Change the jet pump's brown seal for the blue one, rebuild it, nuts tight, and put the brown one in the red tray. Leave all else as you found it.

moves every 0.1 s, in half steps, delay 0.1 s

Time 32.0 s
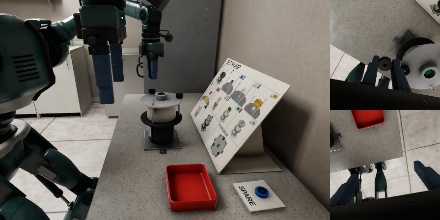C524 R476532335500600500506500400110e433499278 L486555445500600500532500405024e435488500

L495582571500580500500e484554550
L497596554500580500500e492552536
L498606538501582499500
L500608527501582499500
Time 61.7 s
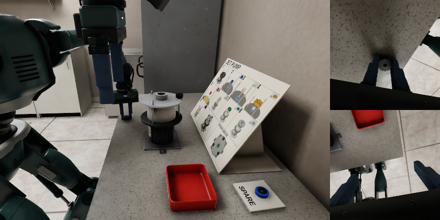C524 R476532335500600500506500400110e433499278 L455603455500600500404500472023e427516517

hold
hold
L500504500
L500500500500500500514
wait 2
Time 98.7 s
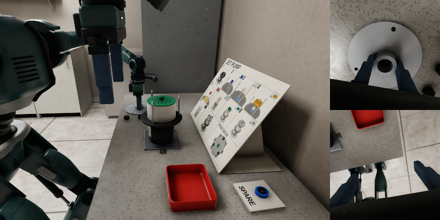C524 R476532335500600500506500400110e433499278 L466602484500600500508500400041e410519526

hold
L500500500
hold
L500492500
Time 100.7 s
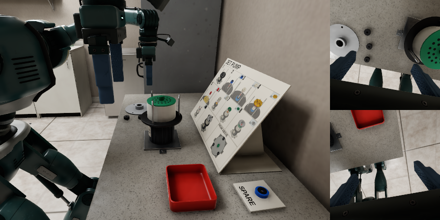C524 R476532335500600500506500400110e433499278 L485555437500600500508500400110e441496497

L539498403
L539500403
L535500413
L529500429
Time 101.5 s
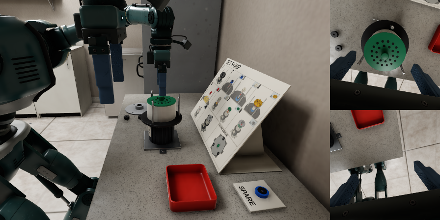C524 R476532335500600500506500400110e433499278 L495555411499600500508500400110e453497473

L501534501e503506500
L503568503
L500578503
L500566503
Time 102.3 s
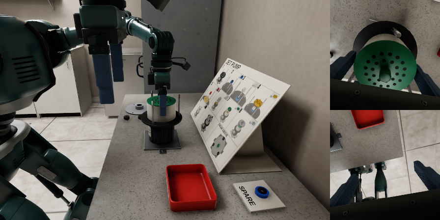C524 R476532335500600500506500400110e433499278 L495572411500600500508500400110e455504474

L500500500
L500500500501500499485
hold
L500500500500500500500
hold
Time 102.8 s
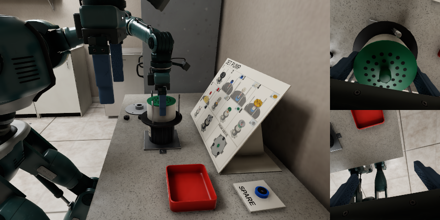C524 R476532335500600500506500400110e433499278 L495572411500600500508500400100e455504474

L500500500
L500500500500500500494
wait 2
L500486500
L500468500
L500446500e493474499
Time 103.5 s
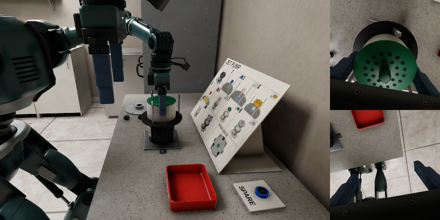C524 R476532335499600500506500400110e433499278 L495570411500600500508500400100e455502474

L500432500e489464498
L499418499e487462496
L499418504e487464499
L504434538e483476525
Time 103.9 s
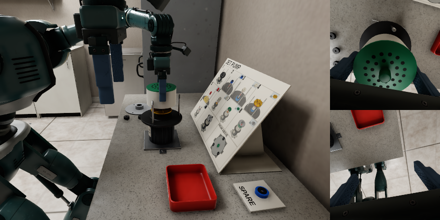C524 R476532335499600500506500400110e433499278 L495558411500600500508500400100e453497474

L506458578e476486554
L507480603e470498572
L506494610e467506575
L508502614e466512571
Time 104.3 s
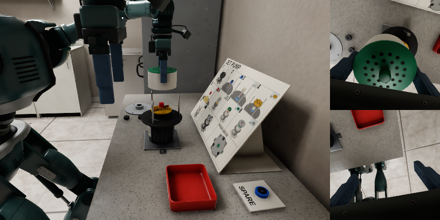C524 R476532335500600500506500400110e433499278 L496548425500600500508500400100e448493483

L508506614e464514567
L508514611e465520563
L508522611e465520557
L507536609e467524551
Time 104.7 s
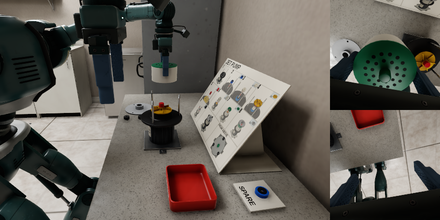C524 R476532335500600500506500400110e433499278 L498550452500600500508500400100e439498501

L507546603e470530546
L506562592e477536538
L505574582e479536532
L505586566e487536523
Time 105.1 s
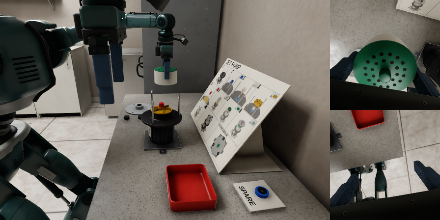C524 R476532335499600500506500400110e433499278 L500559471500600500508500400100e434503508

L503598554e497542516
L502606537e502546510
L503606524e504542504
L502590513e511534497
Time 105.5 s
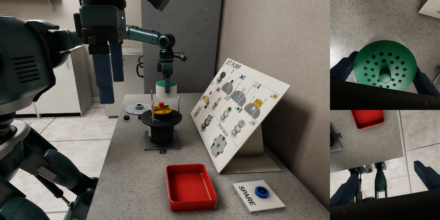C524 R476532335500600500506500400110e433499278 L500583483500600500508500400100e433514512

L500570506
L500546500
L499524499
L499508499
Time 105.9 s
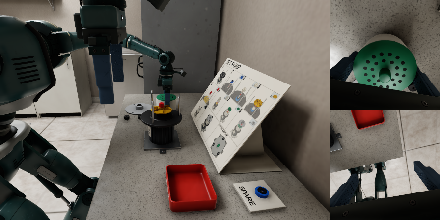C524 R476532335499600500506500400110e433499278 L501597485500600500508500400100e434519512

L500502500
hold
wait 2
L500500500500500500510
hold
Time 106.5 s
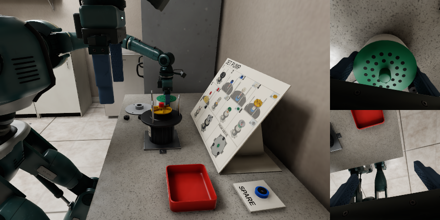C524 R476532335500600500506500400110e433499278 L501597485500600500508500400100e434519512

hold
hold
L500492500
L500456500
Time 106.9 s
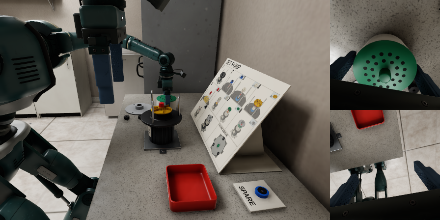C524 R476532335500600500506500400110e433499278 L501597485500600500508500400110e434519512

L500416497
L498396490e490454502
L496396480499500501460
L498404460499500501460
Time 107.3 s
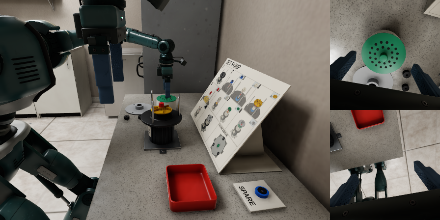C524 R476532335500600500506500400110e433499278 L500577483501600500508500400105e432511512

L497414444500500500460
L496428424501500501460
L494442411500500500460e526466465
L495456401500500500460e529466459
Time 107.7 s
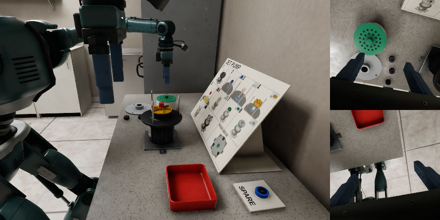C524 R476532335500600500506500400110e433499278 L500562470500600500508500400074e434505509

L493468397500500500463
L493478394
L493486394
L494492393e536484439
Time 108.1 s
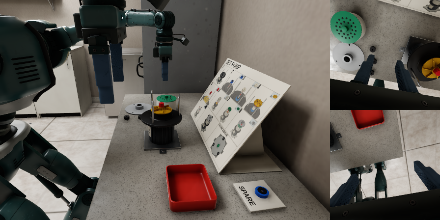C524 R476532335500600500506500400110e433499278 L498555445500600501508501400033e443499497

L493496391e535484434
L493498391e533490433
L493500394e531492429
L495500404e526494432
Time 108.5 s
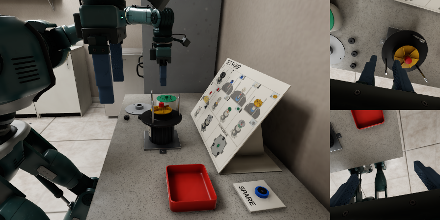C524 R476532335500600500506500400110e433499278 L496555425500600501508501400032e449497486

L496500421e521498441
L496500453e511500467
Le502498489
L500500500
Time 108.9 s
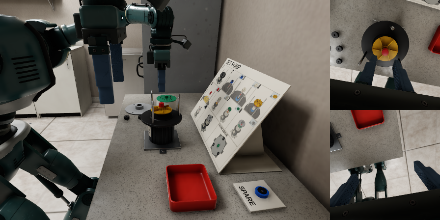C524 R476532335499600500506500400110e433499278 L495555411500600500508500400032e453496473

hold
L500504500
L501530501
L501556501
L501564501
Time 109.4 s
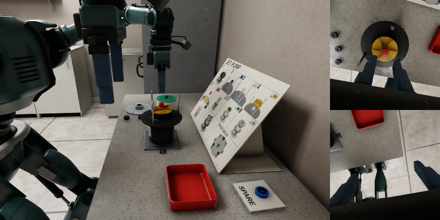C524 R476532335500600500506500400110e433499278 L495557411500600500508500400032e453497473

L500554500
L500536500
L500520500
L500508500
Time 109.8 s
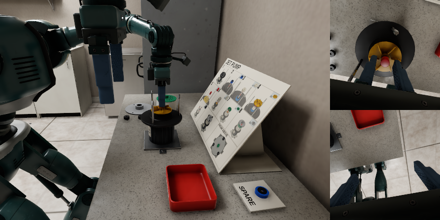C524 R476532335500600500506500400110e433499278 L495568411500600500508500400032e455502474

hold
hold
L501500501500500500467
hold
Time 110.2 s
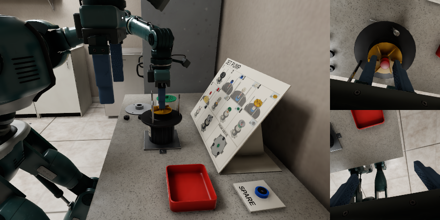C524 R476532335500600500506500400110e433499278 L495570411500600500508500400032e455503474

L500500500
hold
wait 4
L499490501
L499482501
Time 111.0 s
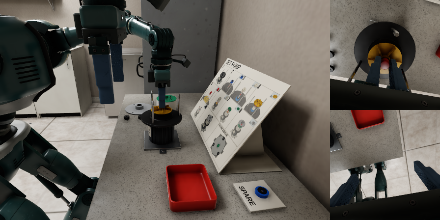C524 R476532335499600500506500400110e433499278 L495570411500600500508500400017e455503474

L499472501
L499460501
L499452499e493472496
L497446503e489468501
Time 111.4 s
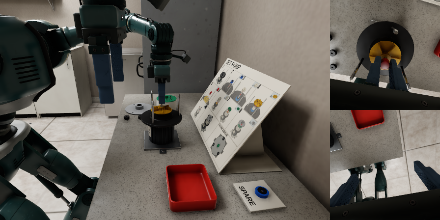C524 R476531335500600500506500400110e433499278 L495565411500600500508500400017e455501474

L476450524
L452462548
L438480566499500501500
L432496570
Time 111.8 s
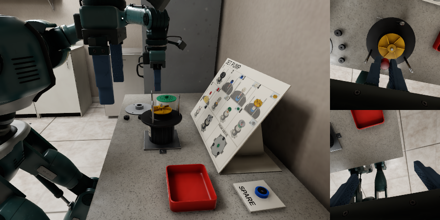C524 R476532335499600500506500400110e433499278 L490555416501600500508500400017e450495480

L429508573e451498582
L430518572
L437540564
L446564554
